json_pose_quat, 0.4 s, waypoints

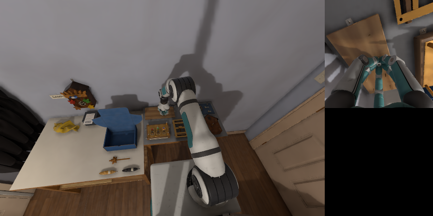R 676 91 924, 0 0 -100, -29 96 0, 10, tips 0 -13 147, 12 -4 147, 8 11 147, -8 11 147, -13 -4 147. Base. Camera 19 179 1829, 62 -7 -78, -11 -99 0
{"arm": {"position": [0.676, 0.091, 0.924], "rotation": [0.000, 0.146, -0.989, 0.002], "gripper": 0.010, "thumb": [0.000, -0.013, 0.147], "index": [0.012, -0.004, 0.147], "middle": [0.008, 0.011, 0.147], "ring": [-0.008, 0.011, 0.147], "little": [-0.013, -0.004, 0.147]}, "base": [0.000, 0.000, 0.000]}

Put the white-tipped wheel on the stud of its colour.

{"arm": {"position": [0.676, 0.091, 0.927], "gripper": 0.000, "thumb": [0.000, 0.000, 0.140], "index": [-0.007, 0.002, 0.134], "middle": [-0.003, -0.004, 0.135], "ring": [0.003, -0.004, 0.135], "little": [0.005, 0.001, 0.134]}}
